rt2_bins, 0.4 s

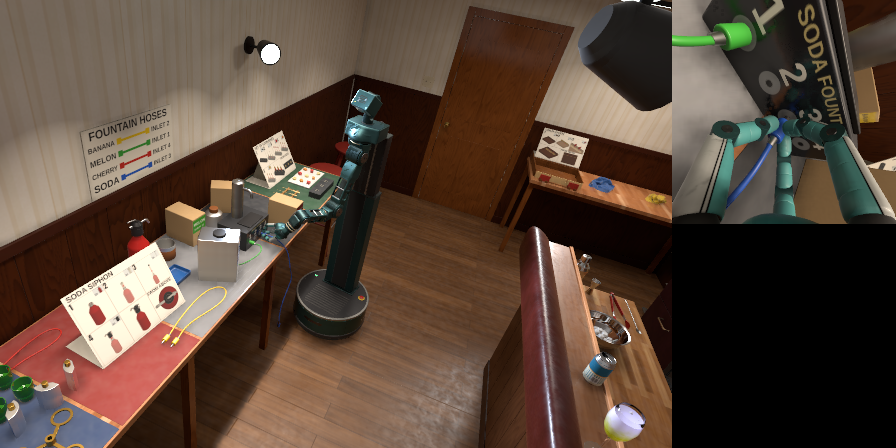R 532 -263 916, 11 -88 -47, -77 -37 52, 10, tips 0 -16 151, 6 4 148, -14 8 151. Base. Camera 2091 828 2223, -78 -34 -53, -48 86 16

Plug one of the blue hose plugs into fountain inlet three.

0 126 119 126 136 73 126 255 128 128 128 129 129 129 127 129 129 128 128 128
